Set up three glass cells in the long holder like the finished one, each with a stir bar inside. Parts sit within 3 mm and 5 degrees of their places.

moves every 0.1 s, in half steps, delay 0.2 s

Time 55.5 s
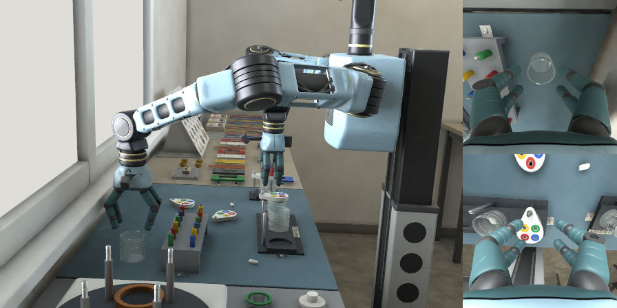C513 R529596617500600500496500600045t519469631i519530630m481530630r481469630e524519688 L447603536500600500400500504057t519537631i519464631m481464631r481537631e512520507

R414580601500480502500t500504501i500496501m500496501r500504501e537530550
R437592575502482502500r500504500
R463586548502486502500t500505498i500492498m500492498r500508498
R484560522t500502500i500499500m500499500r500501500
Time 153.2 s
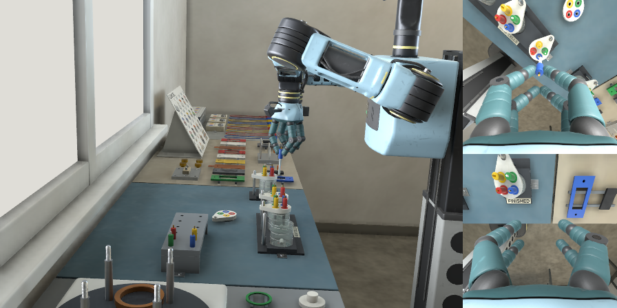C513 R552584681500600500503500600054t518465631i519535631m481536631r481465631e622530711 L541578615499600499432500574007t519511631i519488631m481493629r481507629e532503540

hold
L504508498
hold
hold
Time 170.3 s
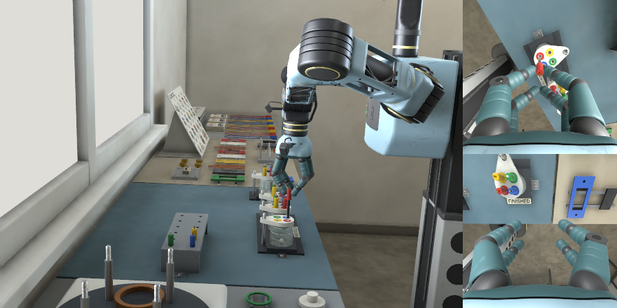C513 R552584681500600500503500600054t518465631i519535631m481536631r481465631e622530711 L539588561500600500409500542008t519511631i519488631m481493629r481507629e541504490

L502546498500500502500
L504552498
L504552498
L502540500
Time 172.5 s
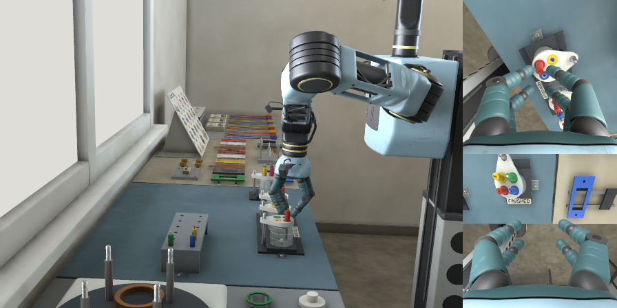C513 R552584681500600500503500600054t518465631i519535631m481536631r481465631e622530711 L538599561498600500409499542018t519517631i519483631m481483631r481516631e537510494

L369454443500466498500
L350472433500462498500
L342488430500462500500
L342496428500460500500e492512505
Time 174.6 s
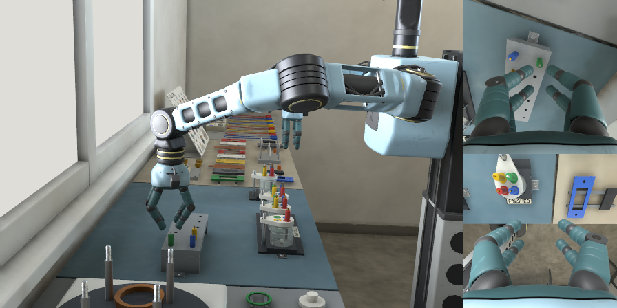C513 R552584681500600500503500600054t518465631i519535631m481536631r481465631e622530711 L468600531500600500402500478020t519518631i519482631m481482631r481518631e533520498

L502540498
L502534500t500494500i500505500m500505500r500495500
L502520498500498500500
Lt500494500i500505500
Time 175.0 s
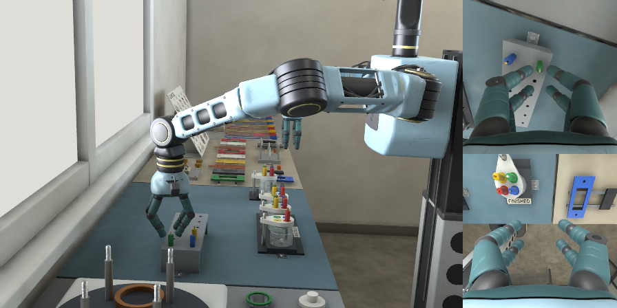C513 R552584681500600500503500600054t518465631i519535631m481536631r481465631e622530711 L468605531500600500402500478020t519518631i519482631m481482631r481518631e532522499

Lt500496500i500505500m500505500r500495500
Lt500498499i500503499m500503499r500498499
Lt500495497i500508496m500507497r500493497
L502494500i500509496
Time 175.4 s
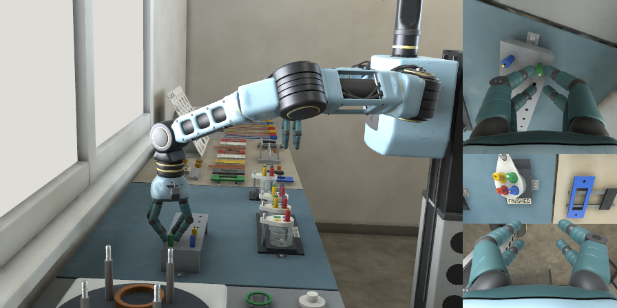C513 R552584681500600500503500600054t518465631i519535631m481536631r481465631e622530711 L468607530500600500403500478009t519512632i519487632m481488631r481513631e532523499

L502468500t500494498m500506498r500494498
L502436500
L502408498
L508394501
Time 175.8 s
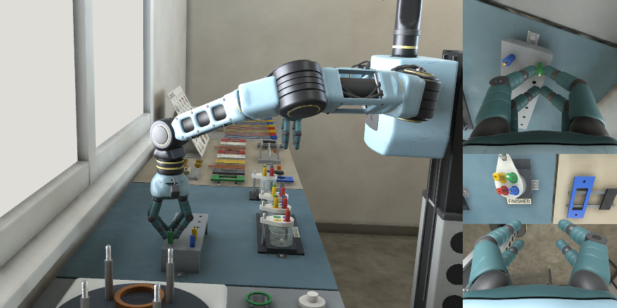C513 R551584681500600500503500600054t518465631i519535631m481536631r481465631e622530711 L468605531500600500403500478008t519512631i519488631m481493629r481507629e532522499

L536396518500506500500e522442478
L570408537500510500500
L607430559500514500500
L632452573500514498500
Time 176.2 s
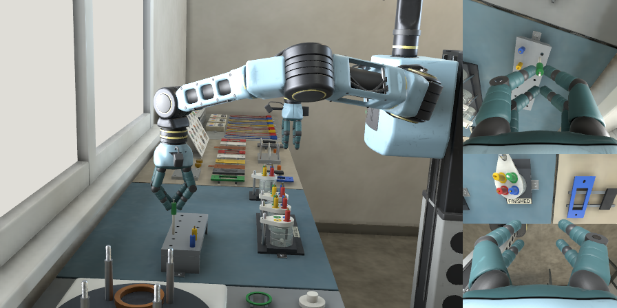C513 R552584681500600500503500600054t518465631i519535631m481536631r481465631e622530711 L471587532499600500402499479008t519511631i519488631m481494629r481507629e535514496

L647470581500516498500
L652480585502516498500
L652490587502516498500e512472499
L654498587502516496500e501472514
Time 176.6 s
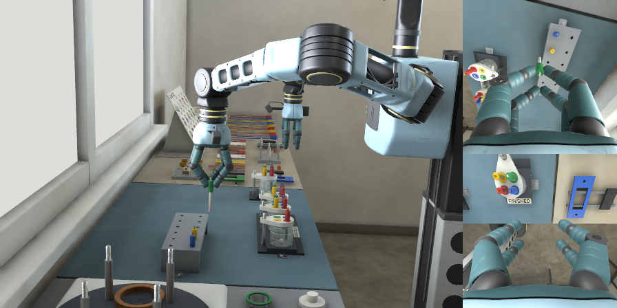C513 R552584681500600500503500600054t518465631i519535631m481536631r481465631e622531711 L492579545498600499401498488008t519511631i519488631m481494629r481507629e541506489

L653514585500516496500e489476531
L645528582500516496500e478484544
L615550563502514496500e473498549
L581560542502512496500
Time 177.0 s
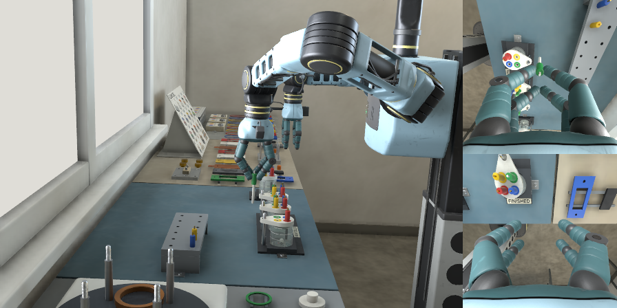C513 R552584681500600500503500600054t518465631i519535631m481536631r481465631e622530711 L518579560498600499400498497008t519511631i519488631m481494629r481507629e542501490

L544550522
L521526508502504498500
hold
hold
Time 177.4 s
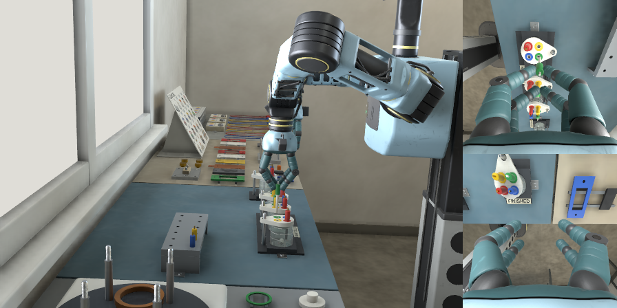C513 R552584681500600500503500600054t518465631i519535631m481536631r481465631e622530711 L531588567500600499400500503008t519511631i519488631m481494629r481507629e538501498

hold
hold
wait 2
L502500498
hold
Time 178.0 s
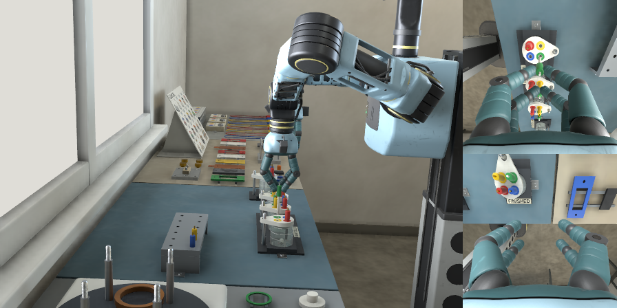C513 R552584681500600500503500600054t518465631i519535631m481536631r481465631e622530711 L531588568500600500400500504008t519511631i519488631m481494629r481507629e537501498

hold
L502510498500500502500
L500522498
L500538498498500502500
L500546498
L502554498
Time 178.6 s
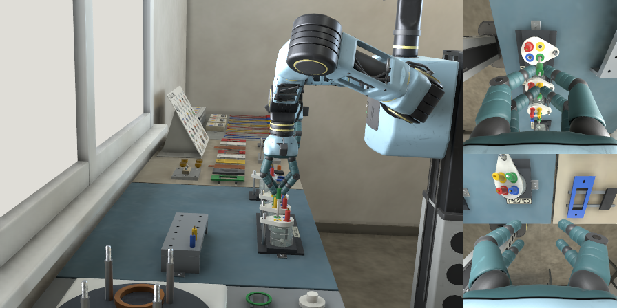C513 R552584681500600500503500600054t518465631i519535631m481536631r481465631e622530711 L531591567500600500400500504008t519511631i519488631m481494629r481507629e537502499

L502552498
L502540498
L504526498t500496498i500507498m500501499
Lt500499500i500502500m500501500r500499500
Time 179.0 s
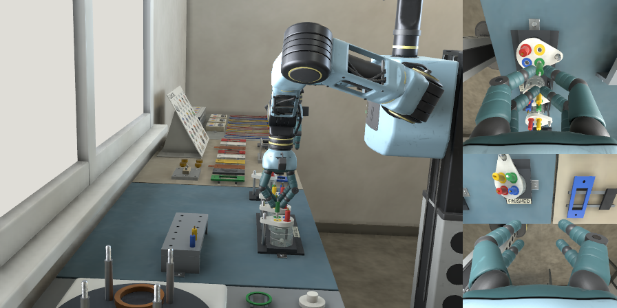C513 R552584681500600500503500600054t518465631i519535631m481536631r481465631e622530711 L531600567499600499400499504008t519511631i519488631m481494629r481507629e534506501

Lt500501500i500499500m500499500r500501500
L502500498t500503500i500497499m500497500r500504500
Lt500504500i500496500m500495500r500505500
Lm500496500r500504500
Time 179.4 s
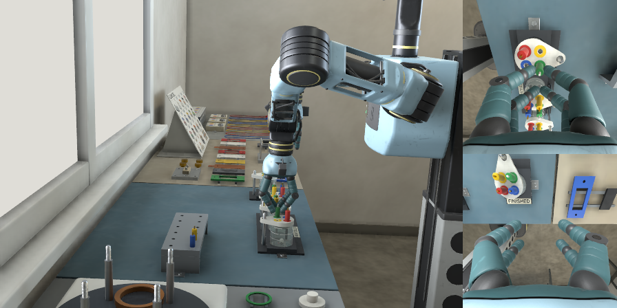C513 R552584681500600500503500600054t518465631i519535631m481536631r481465631e622530711 L531602567499600499400499504010t519512631i519486631m481493629r481508629e533508502

Lt500503500i500498500m500495501r500504501
Lm500495501r500504501
Lm500495502
Lr500503501
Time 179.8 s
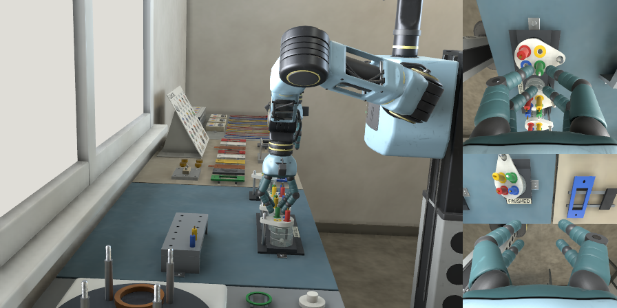C513 R552584681500600500503500600054t518465631i519535631m481536631r481465631e622530711 L531602567499600499400499504017t519516631i519483631m481488629r481513629e533508502

hold
Lm500498500r500502501
hold
Lm500499500
L502494498
L502472498
L495444494500504500500t500501500i500499500m500499500r500502500
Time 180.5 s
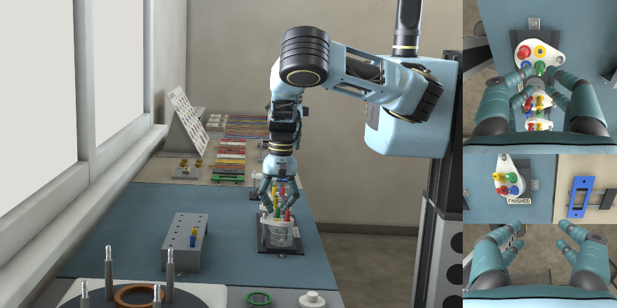C513 R552584681500600500503500600054t518465631i519535631m481536631r481465631e622530711 L531602567499600499400499504018t519517631i519483631m481483631r481516631e533508502

L466428477500520500500
L431430455500538500500r500501500
L397448432502550500500e532500442
L377470420500556500500e525510449
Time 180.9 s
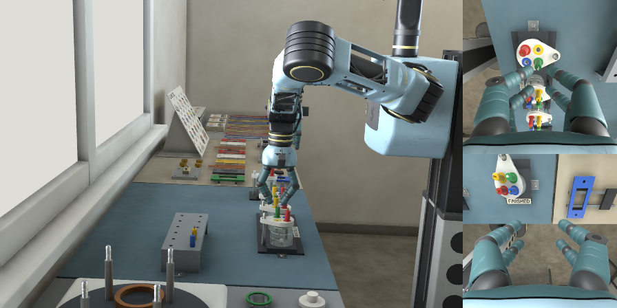C513 R552584681500600500503500600054t518465631i519535631m481536631r481465631e622530711 L529595566499600499400499507019t519518631i519483631m481482631r481518631e536505499

L366490413500558500500e514520464
L364506413500558500500
L367524415500558500500
L377542420498556502500
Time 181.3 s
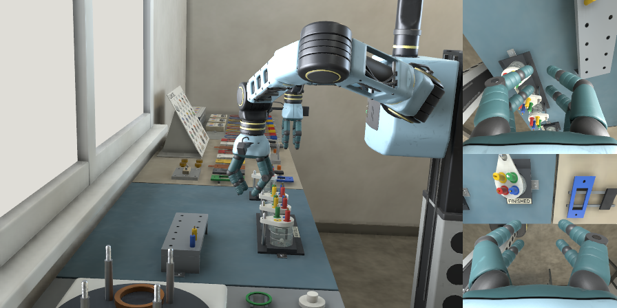C513 R552584681500600500503500600054t518465631i519535631m481536631r481465631e622530711 L510588554500600500407500538020t519518631i519482631m481482631r481518631e541506489

L407560439498548502500
L442568460498538502500
L472552481498524502500
hold
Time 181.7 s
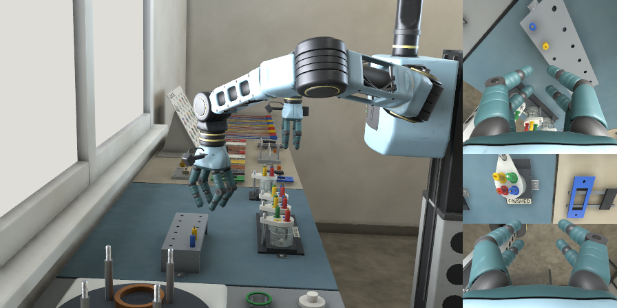C513 R552584681500600500503500600054t518465631i519535631m481536631r481465631e622530711 L488594541501600501425500566020t519518631i519482631m481482631r481518631e539513489

hold
hold
L502502498500500502500
hold
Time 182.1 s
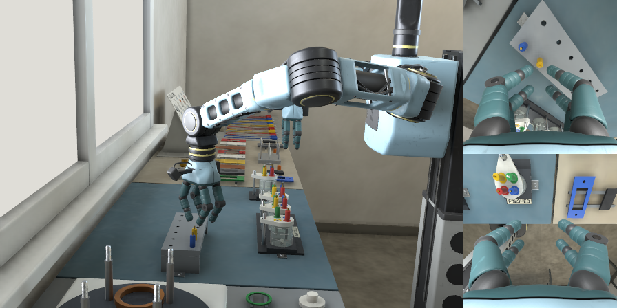C513 R552584681500600500503500600054t518465631i519535631m481536631r481465631e622530711 L485600539500600500432500573020t519518631i519482631m481482631r481518631e537516491

hold
hold
hold
hold
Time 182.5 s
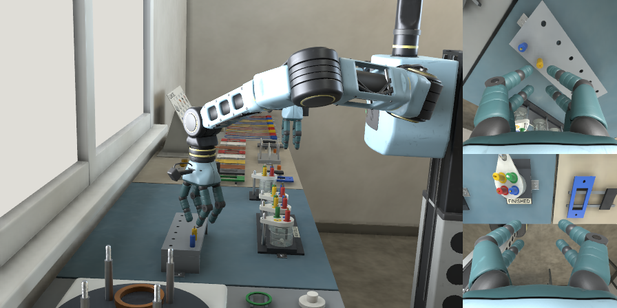C513 R552584681500600500503500600054t518465631i519535631m481536631r481465631e622530711 L485600539500600500432500573020t519518631i519482631m481482631r481518631e537516491

L502516500
L502532500
L502540500
L502532500t500495500i500504500m500505500r500495500
L504520498
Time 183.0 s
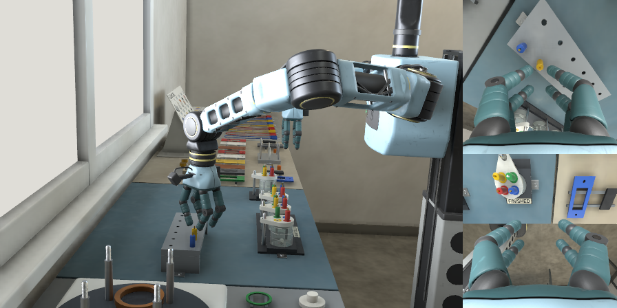C513 R552584681500600500503500600054t518465631i519535631m481536631r481465631e622530711 L485604539500600500432500573020t519518631i519482631m481482631r481518631e537517491

Lt500495500i500504500
Lt500495500i500504500m500505500r500495500
Lt500498500i500502500m500502500r500498500
Lt500497498i500505498m500505498r500495498
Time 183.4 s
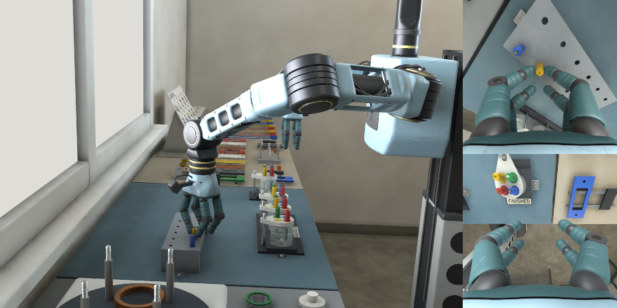C513 R552584681500600500503500600054t518465631i519535631m481536631r481465631e622530711 L485607539500600500432500573011t519513631i519486631m481487631r481514631e536519492

L500494500t500496498i500508497m500507497r500493497
L500472500
L502444500t500495498i500508497m500505498r500495498
L504418500e513460491
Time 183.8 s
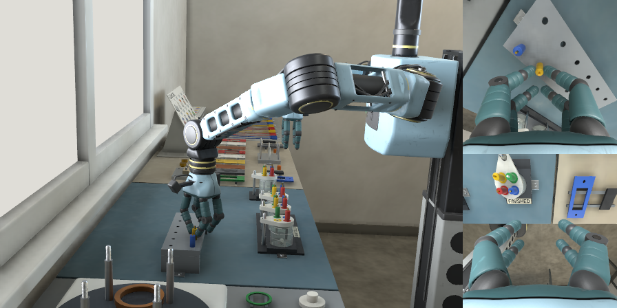C513 R552584681500600500503500600054t518465631i519535631m481536631r481465631e622530711 L485607539500600500432500573008t519511630i519487631m481492629r481508629e536519492

L510404501
L538400514
L569404529
L605428543
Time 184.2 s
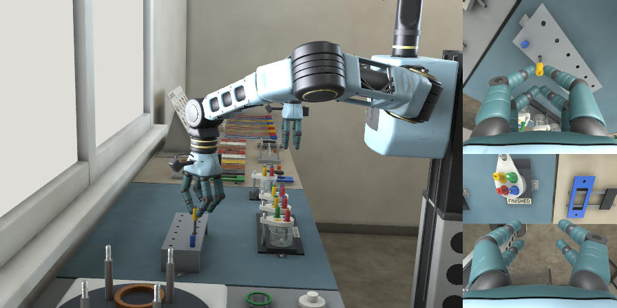C513 R552584681500600500503500600054t518465631i519535631m481536631r481465631e622530711 L485593539499600500432499573008t519511630i519487631m481493629r481507629e538514490

L628452551
L641478558
L645494559e510478499
L643510560e497482512
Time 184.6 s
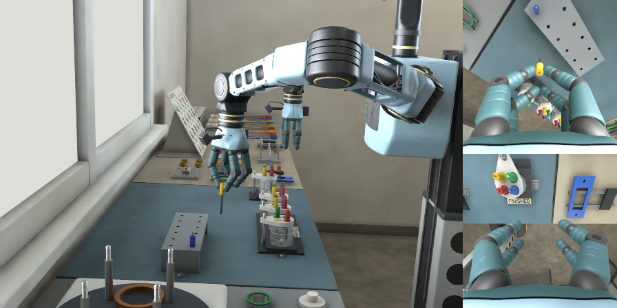C513 R552584681500600500503500600054t518465631i519535631m481536631r481465631e622531711 L503581547498600500432499573008t519511630i519487631m481493629r481507629e544507485

L638522556e488484523
L613536545e481494528
L582544532
L546534515
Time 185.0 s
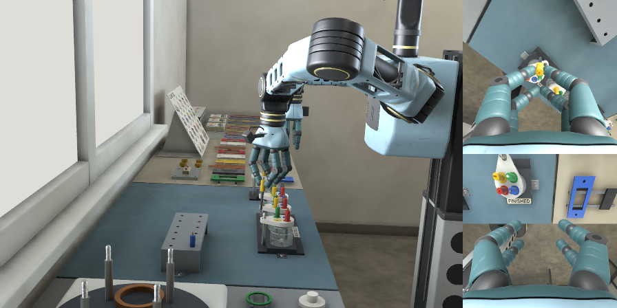C513 R552584681500600500503500600054t518465631i519535631m481536631r481465631e622530711 L527583557498600499432499573008t519511630i519487631m481493629r481507629e544504486

L521518506
hold
hold
hold
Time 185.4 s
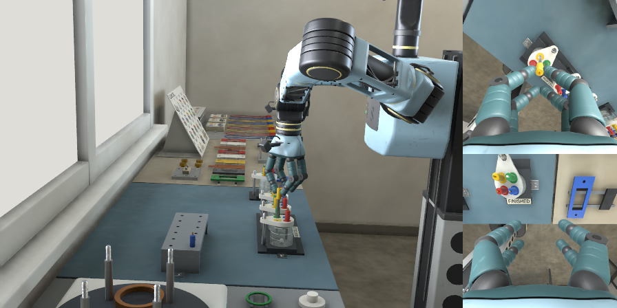C513 R552584681500600500503500600054t518465631i519535631m481536631r481465631e622531711 L534588560499600500432500573008t519511630i519487631m481493629r481507629e541504490

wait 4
L502504500498500498500
L500508500496500498500
L500514502
L500520500
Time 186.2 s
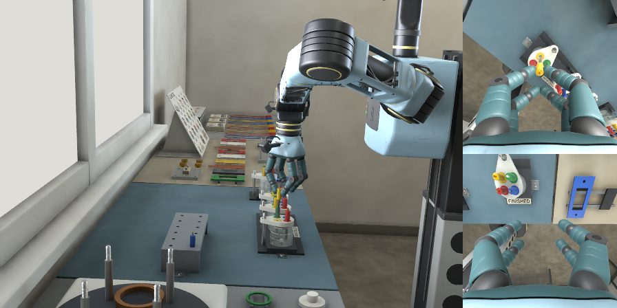C513 R552584681500600500503500600054t518465631i519535631m481536631r481465631e622531711 L534588560500600500432500573008t519511630i519487631m481493629r481507629e541504490

L502532500
L504544498
L504552498
L502552498500500500500
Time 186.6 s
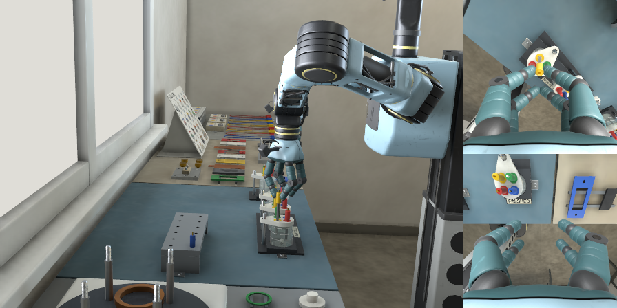C513 R552584681500600500503500600054t518465631i519535631m481536631r481465631e622531711 L534592561501600498432502573008t519511630i519487631m481493629r481507629e539505492

L502540498
L502526498t500497499i500506497m500502499r500498499
Lt500499500i500502500m500501500r500499500
Lt500501500i500499500m500499500r500501500
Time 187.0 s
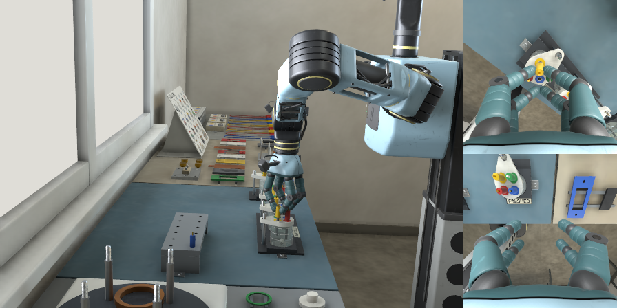C513 R552584681500600500503500600054t518465631i519535631m481536631r481465631e622531711 L534601560501600498432503573008t519511630i519487631m481493629r481507629e537509494

Lt500503500i500497500m500497500r500503500
Lt500504500i500497500m500496500r500504500
Li500497500
Li500499500m500495501r500505501
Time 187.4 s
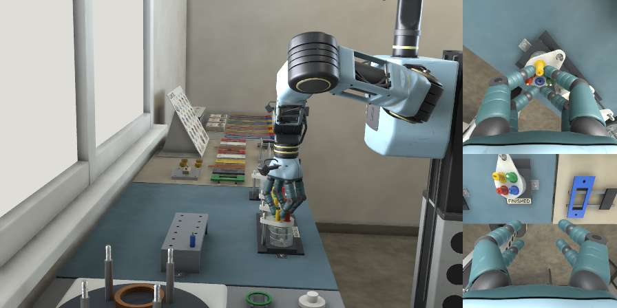C513 R552584681500600500503500600054t518465631i519535631m481536631r481465631e622531711 L534602560501600498432502573011t519513631i519486631m481492629r481508629e536510495

Lt500501500i500499500m500495501r500505501
Lt500501500m500495501r500505501
Lm500496501r500504501
Lm500497501r500503501
